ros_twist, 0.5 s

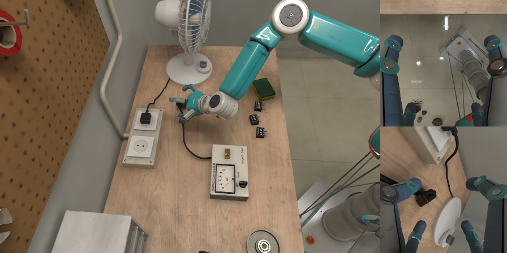R 430 -717 106, 11 -81 -58, -66 -49 56, 80, tips 0 -46 123, 47 0 123, 0 47 123, -46 0 123. L 416 -49 258, 0 0 -100, 0 -100 0, 126, tips 0 73 123, 73 0 123, 0 -73 123, -73 0 123. Camera 753 -241 814, -32 -45 -83, -77 64 -4

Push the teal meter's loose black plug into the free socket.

right_twist: {linear: {x: 0.057, y: -0.017, z: -0.028}, angular: {x: 0.00, y: 0.00, z: 0.00}}
right_gripper: {position: 0.079}
right_thumb: {thumb_x: 0.000, thumb_y: 0.000, thumb_z: 0.000}
right_index: {index_x: 0.000, index_y: 0.000, index_z: 0.000}
right_middle: {middle_x: 0.000, middle_y: 0.000, middle_z: 0.000}
right_ring: {ring_x: 0.000, ring_y: 0.000, ring_z: 0.000}
left_twist: {linear: {x: 0.000, y: 0.000, z: 0.000}, angular: {x: 0.00, y: 0.00, z: 0.00}}
left_gripper: {position: 0.126}
left_thumb: {thumb_x: 0.000, thumb_y: 0.000, thumb_z: 0.000}
left_index: {index_x: 0.000, index_y: 0.000, index_z: 0.000}
left_middle: {middle_x: 0.000, middle_y: 0.000, middle_z: 0.000}
left_ring: {ring_x: 0.000, ring_y: 0.000, ring_z: 0.000}
